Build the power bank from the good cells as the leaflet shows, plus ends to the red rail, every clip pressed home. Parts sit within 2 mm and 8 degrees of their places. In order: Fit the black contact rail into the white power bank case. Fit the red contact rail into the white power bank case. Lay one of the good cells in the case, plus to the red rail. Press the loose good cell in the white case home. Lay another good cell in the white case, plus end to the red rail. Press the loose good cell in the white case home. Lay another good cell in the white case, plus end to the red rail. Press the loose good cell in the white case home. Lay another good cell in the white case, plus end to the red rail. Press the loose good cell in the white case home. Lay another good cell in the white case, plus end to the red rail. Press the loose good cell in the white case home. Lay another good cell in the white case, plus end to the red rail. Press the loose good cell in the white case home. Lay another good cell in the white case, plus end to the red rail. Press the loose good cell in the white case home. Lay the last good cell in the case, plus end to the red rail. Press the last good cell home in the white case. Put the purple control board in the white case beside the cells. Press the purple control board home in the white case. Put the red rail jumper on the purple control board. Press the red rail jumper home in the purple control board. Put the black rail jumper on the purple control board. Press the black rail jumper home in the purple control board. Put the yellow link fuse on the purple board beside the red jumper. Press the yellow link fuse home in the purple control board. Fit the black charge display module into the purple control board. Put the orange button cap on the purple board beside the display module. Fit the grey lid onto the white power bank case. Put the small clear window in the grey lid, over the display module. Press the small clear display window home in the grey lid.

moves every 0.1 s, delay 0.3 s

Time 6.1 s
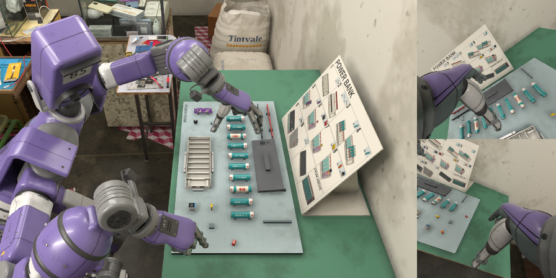C543 R485688371495597524599508491072t515488623i515606624m506544574r490540566e406683340 L518676451500600500400500500096t515512623i523394624m506394625r490460566e469659515

R517500540493497498500e532489512
R514497537492497497500e528485513 Le499498501
R511496532492497497500e522483513
R509496528493498497500e520483512 Le501504499
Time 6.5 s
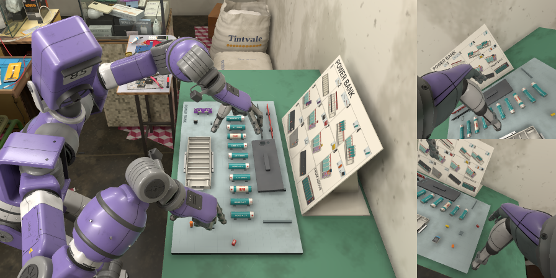C543 R494691387493598520600508496072t515488623i515606624m506544574r490540566e423683344 L518676451500600500400500500096t515512623i523394624m506394625r490460566e469659515

R507495523493499497500e516484511
R505497517494499497500e510486508
R503497512496500498500e507490506
R501497507497500499500e505494504
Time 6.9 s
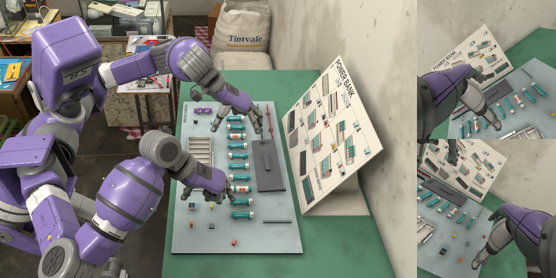C543 R500689404497600507600503499072t515488623i515606624m506544574r490540566e433676350 L518676451500600500400500500096t515512623i523394624m506394625r490460566e469659515

Re502496502
hold
hold
hold
